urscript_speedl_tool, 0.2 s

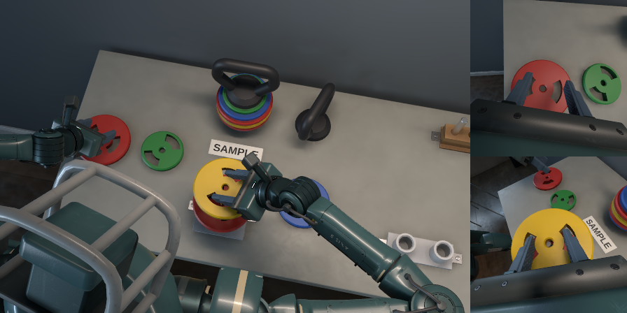R -10 1171 427, -67 66 34, 45 0 89, 49. L -308 1266 603, 30 77 56, 89 -1 -46, 56. Base. Camera 1335, 1 92 39, 100 -1 0

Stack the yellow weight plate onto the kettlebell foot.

speedl(in_tool([-0.017, -0.017, 0.044, 0.01, 0.01, -0.01]), a=5) # right
rq_move(165) # right
speedl(in_tool([0.000, 0.000, 0.000, 0.00, 0.00, 0.00]), a=5) # left
rq_move(126) # left
set_base([0.000, 0.000, 0.00])
